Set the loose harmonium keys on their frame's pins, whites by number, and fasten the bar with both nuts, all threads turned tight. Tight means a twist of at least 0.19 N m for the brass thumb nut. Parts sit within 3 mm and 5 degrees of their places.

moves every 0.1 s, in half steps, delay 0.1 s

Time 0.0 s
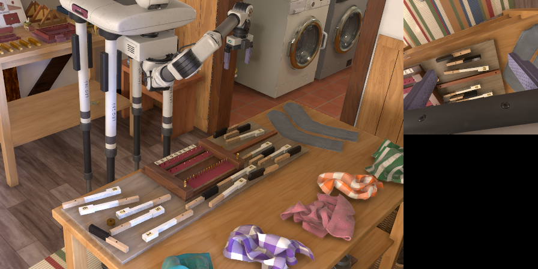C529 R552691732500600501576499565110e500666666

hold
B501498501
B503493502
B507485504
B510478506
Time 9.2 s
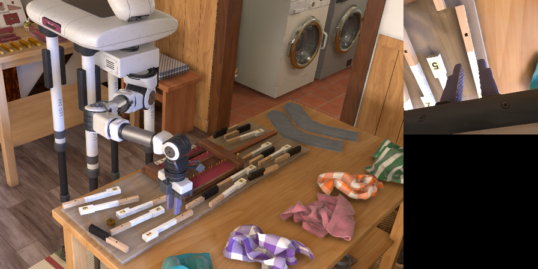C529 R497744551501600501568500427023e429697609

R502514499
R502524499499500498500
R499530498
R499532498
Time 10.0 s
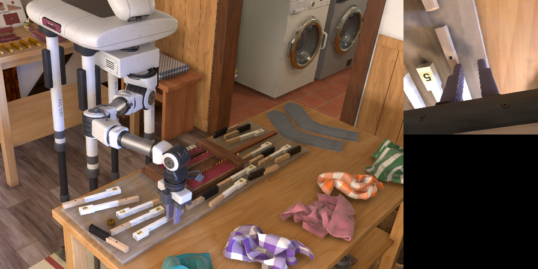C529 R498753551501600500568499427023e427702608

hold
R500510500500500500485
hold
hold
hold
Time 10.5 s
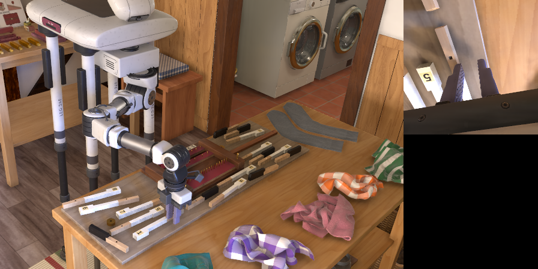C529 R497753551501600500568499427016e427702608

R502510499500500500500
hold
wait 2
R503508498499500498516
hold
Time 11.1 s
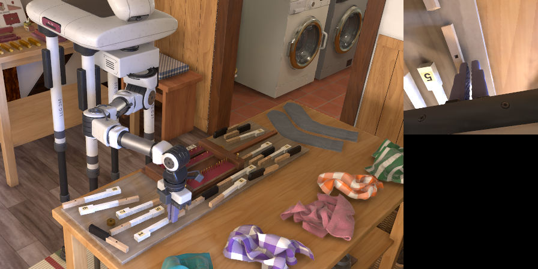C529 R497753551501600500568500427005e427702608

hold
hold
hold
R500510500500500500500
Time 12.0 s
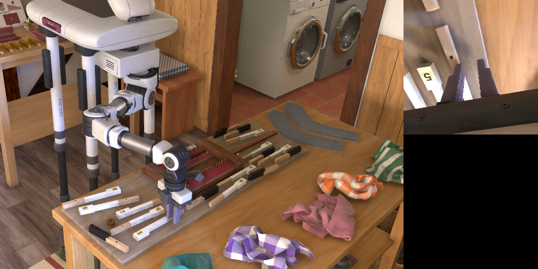C529 R498752551501600500568499427021e427701608

R500464500
R502482499
hold
hold
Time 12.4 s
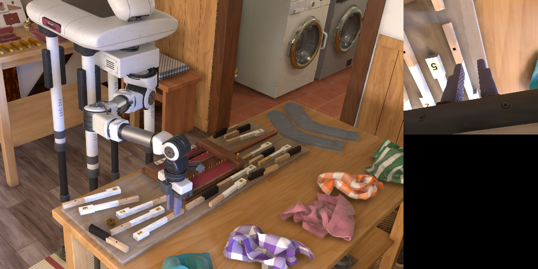C529 R498744551501600500568499427021e428697609

hold
R493500501
R486502501
R475508504500498500500
R467514506500496500500
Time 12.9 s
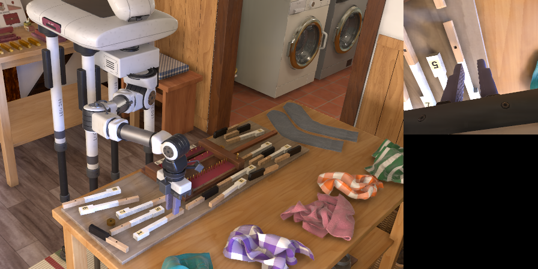C529 R496744551501600500568499427021e426698610

R470520504
R481522502500498500500
R491524502
R498524501
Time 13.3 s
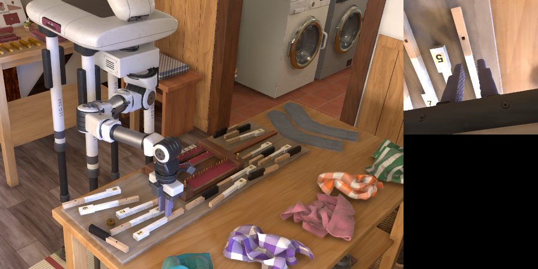C529 R490748552501600500570499428021e421700611

R500524500
R500522500
R499518498
R499512498
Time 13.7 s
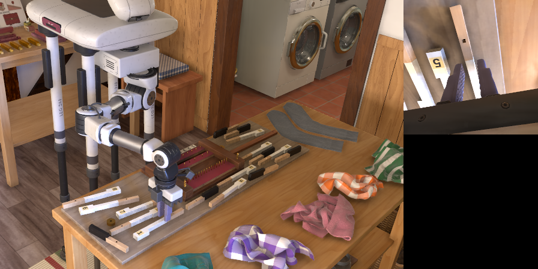C529 R490753552501600500570499428021e421702611

hold
hold
R500500500500500500486
hold
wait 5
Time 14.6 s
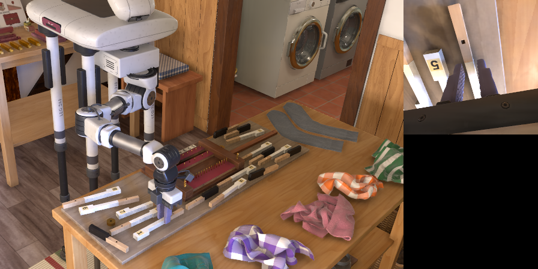C529 R490754552501600500570499428020e421702611

hold
hold
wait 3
R501486502
R502470506500502500500
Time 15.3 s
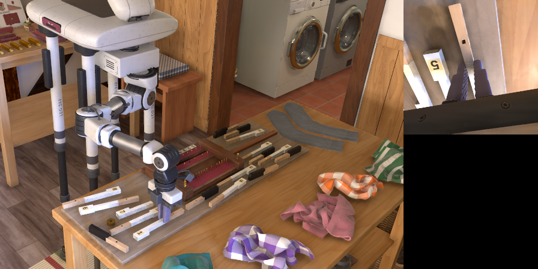C529 R490754552501600500570499428011e421702611

R510440523500510500500
R522418544500522500500
R539412574500536500500
R550426598500548500500
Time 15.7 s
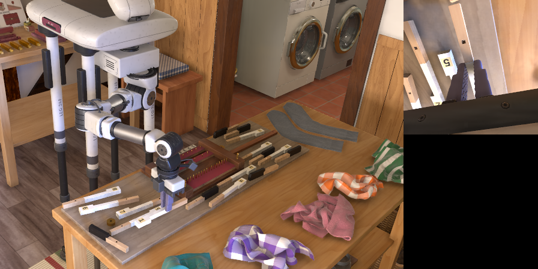C529 R494740559501600499561499421011e421693613

R556456612500554500500
R559482616500556500500
R561498618502558499500
R561500618502558499500
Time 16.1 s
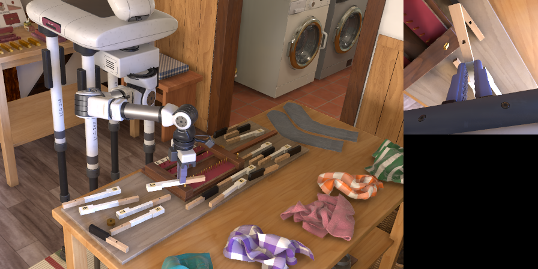C529 R505732583500600499525499403011e422685615

R561500618502558499500
R562502619502558499500e539482492
R560502621502558499500e549498484
R561502618502556499500e559510478
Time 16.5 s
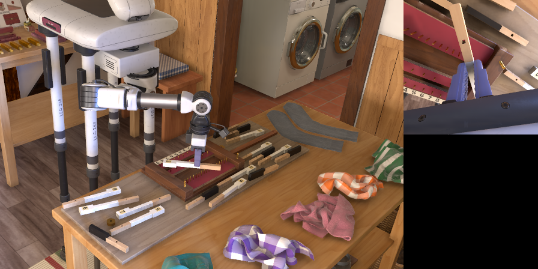C529 R518732608500600499483500401011e429681613

R561500618502556499500e569498484
R559504616502558499500e577504482
R554522606502552499500e576504486
R544540588502544499500e571516487
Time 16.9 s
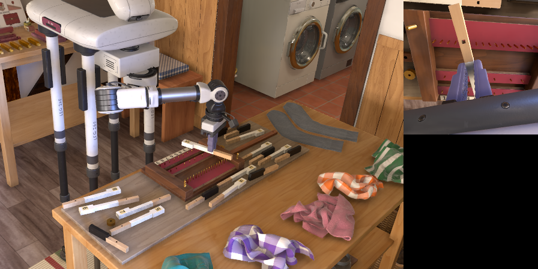C529 R529732630500600500449500414011e441681611

R529542556500530500500e554532485
R516532530500516500500e531530488
R506518511
hold
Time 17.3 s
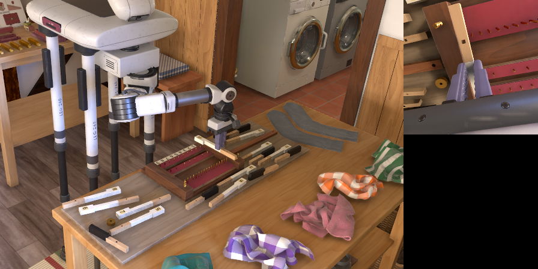C529 R536740643500600500430500428011e453686608

R500500500
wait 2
R500502500
R500504500502500499500
R500508500
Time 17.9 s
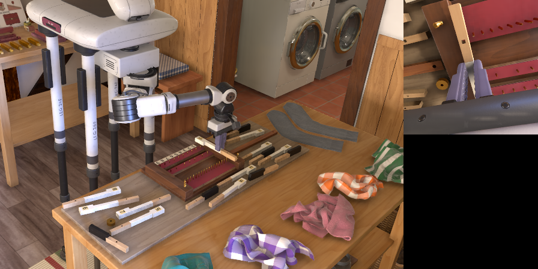C529 R536742644501600501430501428011e453686608

R500512500
R500516500
R500516500
R500514500
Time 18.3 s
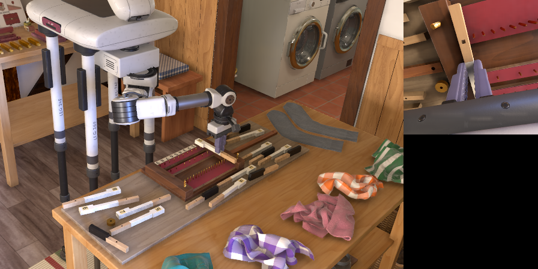C529 R536744644501600501430501429011e453687607

R500510500
R500506500
R500506500
hold
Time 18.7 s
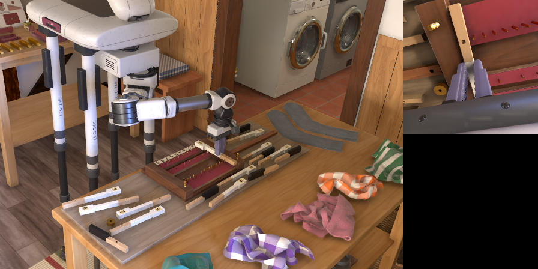C529 R536746644501600501430501428011e453688607

hold
hold
R500500500500500500510
R500500500500500500504
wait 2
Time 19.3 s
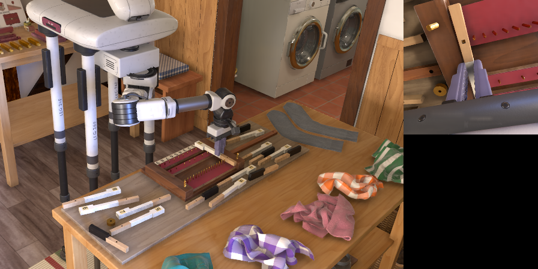C529 R536747644501600501430501428012e453688607

hold
hold
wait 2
R501490502
R505480503500504500500
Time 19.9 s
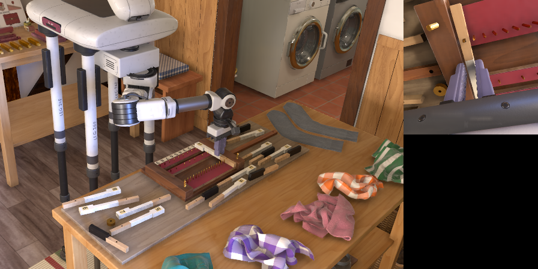C529 R536747644501600501430501428015e453688607

R522476505500518500500
R544480511498538501485
R575490520498562501500e580482510
R601496527500582500500e607502512
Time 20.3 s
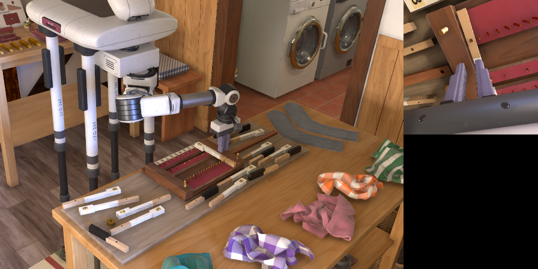C529 R543742646500600500417500444015e463684609

R613500530500594500500e614498521
R617500532499600498500e616502530
R617500532499600498500e617510537
R616502530499598498500e607506545
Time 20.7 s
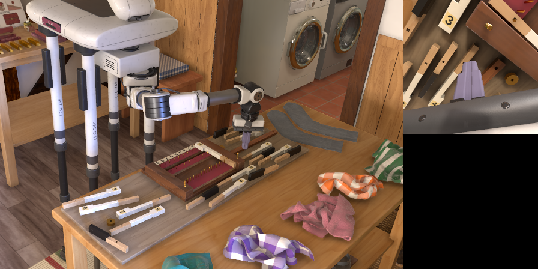C529 R567742652500600501400500510000e488685615

R606506528499590498500e593498549
R588510524499576498500e577500546
R558514515499550498500
R531516506499526498500
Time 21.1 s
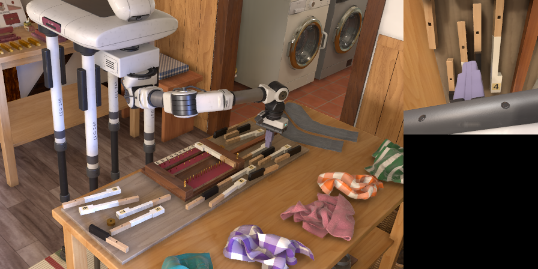C529 R586743658499600501421499561000e503685623

R511510501
hold
hold
hold
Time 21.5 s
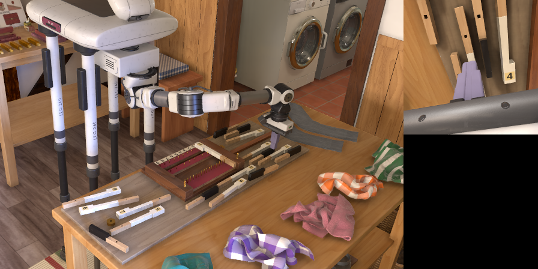C529 R590745658500600501428499570000e506686625

R490500497
R478502495500502500500
R457508488502502499500
R442514485
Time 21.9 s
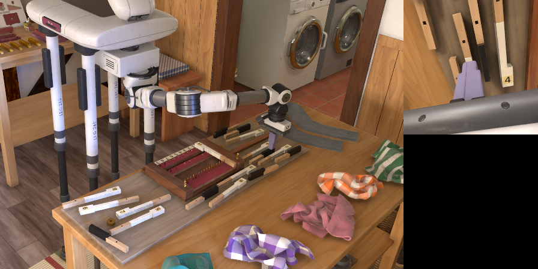C529 R587745658500600501429500570000e504685623

R449518487
R468520492
R486520496
R496520498
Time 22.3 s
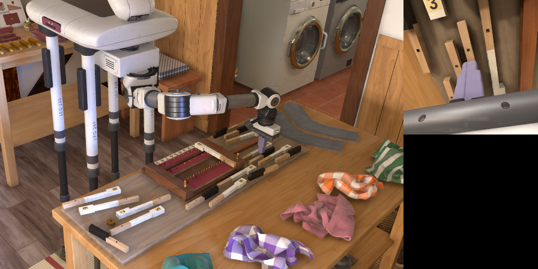C529 R578750655501600501429500570000e495686618

R500520500
R500518500
R500514500
R500508500
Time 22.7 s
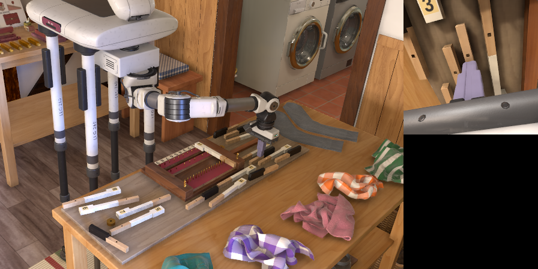C529 R578753655500600501429499570000e495687617

hold
hold
R497504502
R495504507
R493504508
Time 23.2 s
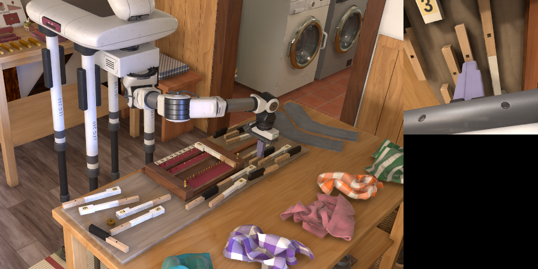C529 R577753656501600501429500570000e495687617

R493504508
R494504505
R495502504
hold
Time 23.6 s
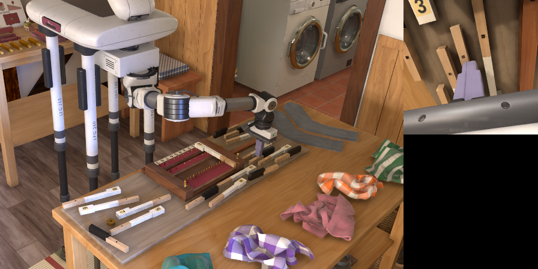C529 R576753657501600501429500570000e494687617

R500498500
R500490500
R503482500500500500520
R511484501
R524490504
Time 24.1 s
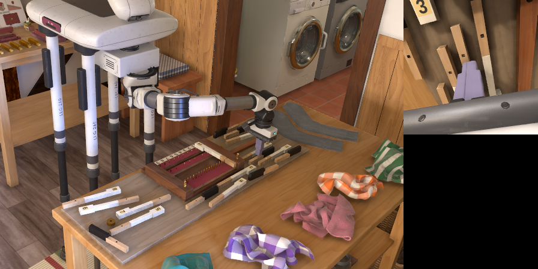C529 R576751657500600501429500570000e495686618

R549492507
R566488509
R557490508
R537494504
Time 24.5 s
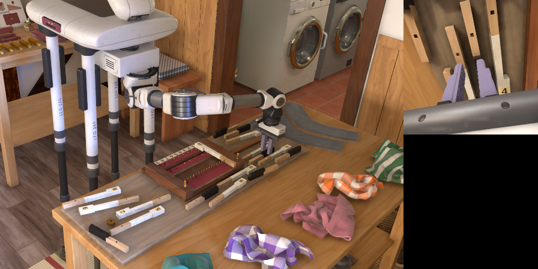C529 R587749658500600501429499570020e505687623

R517498502
hold
hold
hold
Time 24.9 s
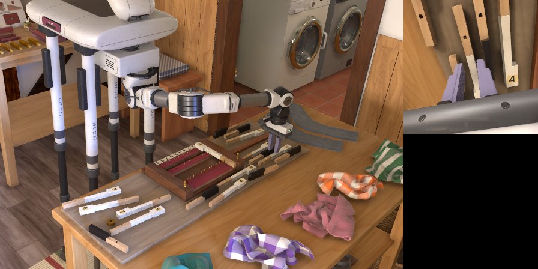C529 R590748659500600501429499570020e506687624

R500506500500500500495
R500514500
R500524500
R500528500
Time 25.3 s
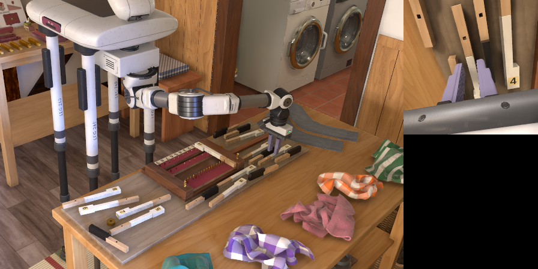C529 R590751659500600501429499570020e506688624

R500526500
R500520500
R500512500
hold
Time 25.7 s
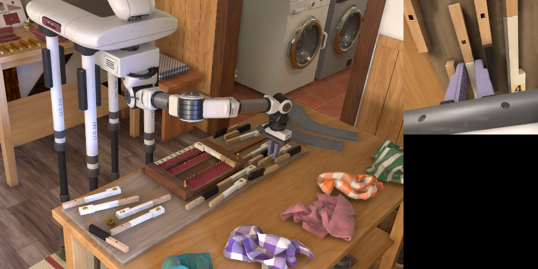C529 R590755659500600501429499570015e507690624

hold
R500500500499500498493
hold
R500500500500500500500
